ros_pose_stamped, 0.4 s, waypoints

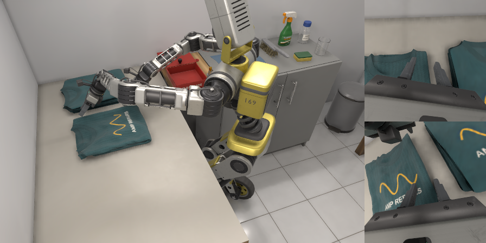R 535 135 851, 47 50 -73, 60 -78 -15, 43. L 668 293 857, 46 47 -75, 57 -81 -15, 46. Base. Camera -251 988 1748, 35 -65 -68, -88 -47 -1
right_pose: {position: {x: 0.5347, y: 0.1349, z: 0.8505}, orientation: {x: -0.889, y: -0.273, z: -0.318, w: 0.184}}
right_gripper: {position: 0.0430}
left_pose: {position: {x: 0.6675, y: 0.2929, z: 0.8571}, orientation: {x: -0.900, y: -0.259, z: -0.306, w: 0.172}}
left_gripper: {position: 0.0459}
base: {forward: 0.0000, left: 0.0000, turn_left: 0.000}

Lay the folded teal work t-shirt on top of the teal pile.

right_pose: {position: {x: 0.5360, y: 0.1380, z: 0.8036}, orientation: {x: -0.889, y: -0.269, z: -0.317, w: 0.192}}
left_pose: {position: {x: 0.6709, y: 0.2975, z: 0.8052}, orientation: {x: -0.901, y: -0.256, z: -0.300, w: 0.179}}
